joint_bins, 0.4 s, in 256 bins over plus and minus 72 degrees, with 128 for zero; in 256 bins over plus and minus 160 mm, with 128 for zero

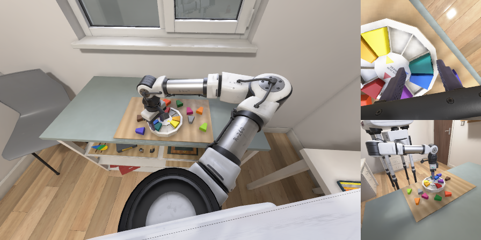R joints 58 105 -91 127 -79 80 21, 621 42 65, 0 0 -100, -73 68 0, 58. Torso joints 501. Camera 244 -12 555, 61 -10 -79, -16 -99 0

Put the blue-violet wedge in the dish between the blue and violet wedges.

119 134 128 126 133 126 168 135 128
